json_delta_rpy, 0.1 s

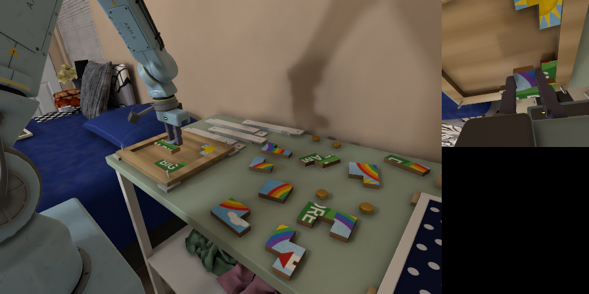R 459 205 79, 1 0 -100, -1 -100 0, 28. Base. Camera 119 -381 341, 60 67 -42, 71 -70 -10

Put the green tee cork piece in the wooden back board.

{"arm": {"position": {"x": 1.2, "y": 2.8, "z": -8.1}, "rotation": {"roll": 0.1, "pitch": 0.0, "yaw": 0.3}, "grip": 0.28}}
